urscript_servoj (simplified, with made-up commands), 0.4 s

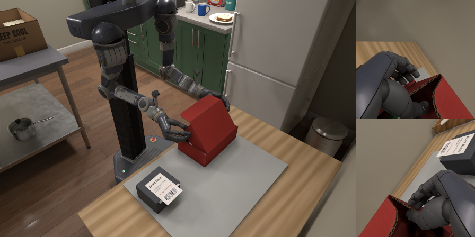R joints 26 -27 -20 120 -43 -17 122, 464 -243 944, 94 31 -17, 30 -95 -7, 4, tips 15 36 125, 21 54 126, 4 55 127, -12 53 121, -28 49 109. L joints 11 1 -48 102 -50 -35 138, 519 -30 941, 65 -74 -17, -74 -67 9, 47, tips 15 -16 125, 21 -78 126, 4 -78 126, -12 -78 122, -27 -80 109. Torso joints 570. Base. Camera 793 -863 1618, -39 65 -65, 86 51 -1
right: servoj([0.4623, -0.4761, -0.3466, 2.0952, -0.7517, -0.3031, 2.1330])
right: rq_move(245)
right: set_thumb([0.015, 0.036, 0.125])
right: set_index([0.021, 0.054, 0.126])
right: set_middle([0.004, 0.055, 0.127])
right: set_ring([-0.012, 0.053, 0.121])
right: set_little([-0.028, 0.049, 0.109])
left: servoj([0.1923, 0.0097, -0.8410, 1.7743, -0.8666, -0.6068, 2.4058])
left: rq_move(131)
left: set_thumb([0.015, -0.016, 0.125])
left: set_index([0.021, -0.078, 0.126])
left: set_middle([0.004, -0.078, 0.126])
left: set_ring([-0.012, -0.078, 0.122])
left: set_little([-0.027, -0.080, 0.109])
set_torso([0.570])
set_base([0.000, 0.000, 0.0000])

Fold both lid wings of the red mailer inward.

right: servoj([0.4446, -0.4713, -0.3332, 2.0905, -0.7309, -0.3095, 2.1234])
right: rq_move(255)
right: set_thumb([0.017, 0.043, 0.123])
right: set_index([0.021, 0.050, 0.125])
right: set_middle([0.004, 0.050, 0.125])
right: set_ring([-0.012, 0.052, 0.121])
left: servoj([0.2086, -0.0638, -0.8176, 1.8315, -0.8521, -0.5731, 2.3351])
left: rq_move(132)
left: set_little([-0.028, -0.079, 0.109])
set_base([0.000, 0.000, 0.0003])
